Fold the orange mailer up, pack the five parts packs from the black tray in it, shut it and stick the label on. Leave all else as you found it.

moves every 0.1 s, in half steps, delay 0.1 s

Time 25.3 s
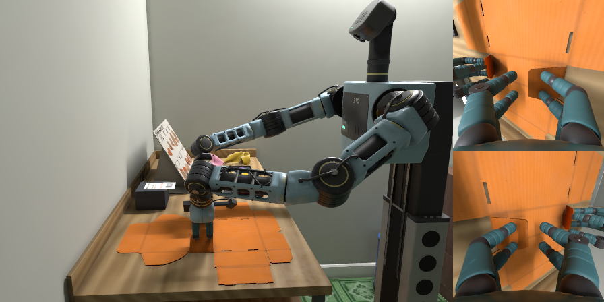C512 R476603514503584446504446416035t518474631i519525631m481525631r481473631e541542580 L478603481497584554505554416035t518526631i519475631m481475631r481526631e556555437

R513432581e504476594 L521432423t501500500
R528440600 L538440407t500500501
R547462611 L560462398
R561482616 L574482395e567502416
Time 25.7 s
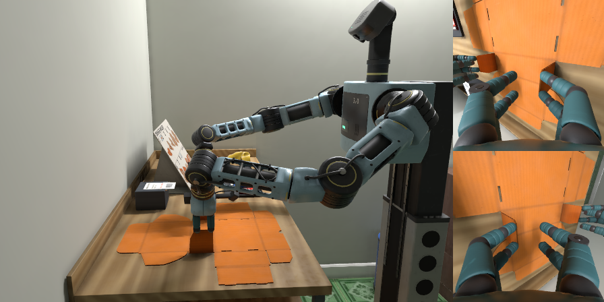C512 R477594523502584446504446416035t518474631i519525631m481525631r481475631e542539592 L480594472497584554505554416034t519525631i519475631m481475631r481526631e558553430

R569496618 L584498393
R574506620 L586506393
R573516618r500499500 L586516395
R571530616 L584528397
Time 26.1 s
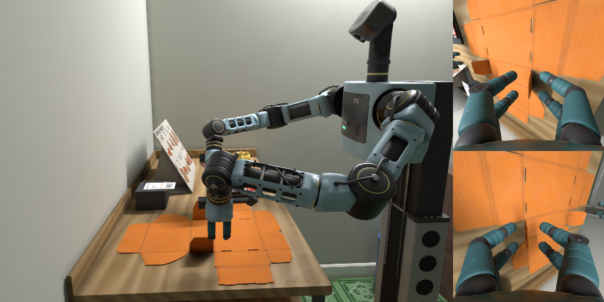C512 R486592540502584446504446416035t518474631i519525631m481525631r481475631e549539612 L491592455496584554505554416034t518525632i519475631m481475631r481525631e570554416

R567548612e569502578 L580546401
R558560603500498498500 L570558407
R543550574 L550548435
R527530542 L530530462
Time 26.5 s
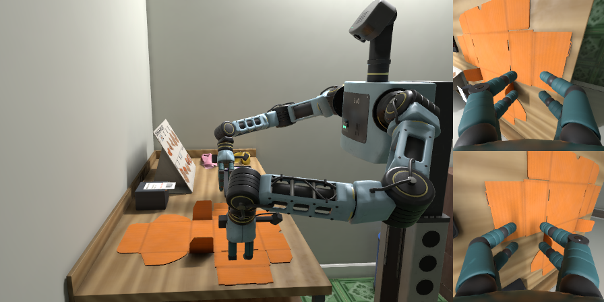C512 R496598557502584446504446416035t518474631i519525631m481525631r481474631e561540626 L503598440497584555504555416034t518525632i519475631m481475631r481525631e582554407

hold
hold
hold
R502500502
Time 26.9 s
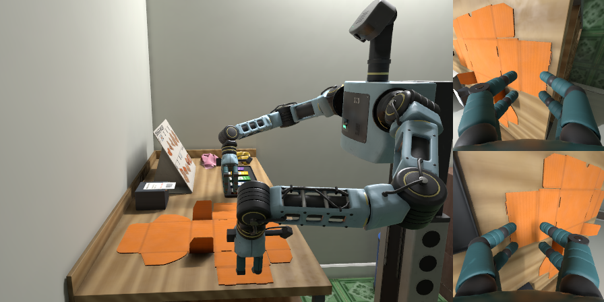C512 R499601563503584446505446416035t518474631i519525631m481525631r481474631e564540629 L507602435497584555505555416034t518525632i519475631m481475631r481525631e585553406

R502502502 L504502500
R502518504 L504518500
R504534504 L506534502
R504536504 L504536502
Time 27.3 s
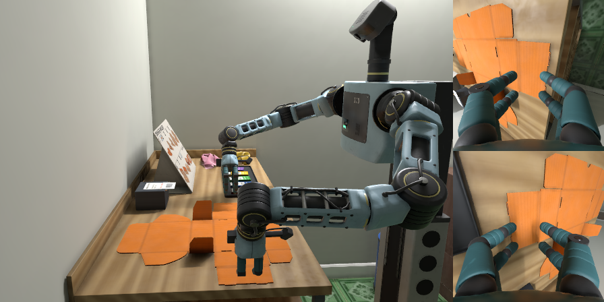C512 R499603563503584446504446416035t518474631i519525631m481525631r481474631e564540629 L507603435497584555505555416034t518525632i519475631m481475631r481525631e585554406

R504528502 L504528502
R502516502
hold
hold
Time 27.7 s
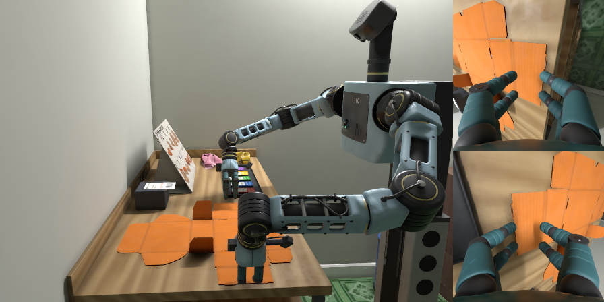C512 R500607563503584446504446416035t518474631i519525631m481525631r481474631e564542628 L507607435497584555505555416034t518525632i519475631m481475631r481525631e585555407

L502500500
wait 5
L502500500
hold
hold
hold
R504512498 L502512502
